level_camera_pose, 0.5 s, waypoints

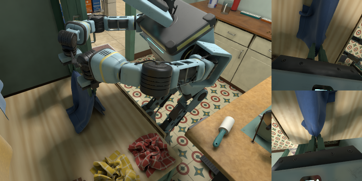R -332 614 825, -10 99 11, -76 0 -65, 7. L -189 611 636, -8 99 10, 78 0 63, 11. Base. Camera 974, 3 68 74, 100 -4 0
R417654456490599511424500435007 L453653409492599510578500563011 B500500500

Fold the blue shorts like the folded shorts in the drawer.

R418643455491599511422500438007 L452642407491599511579500561006
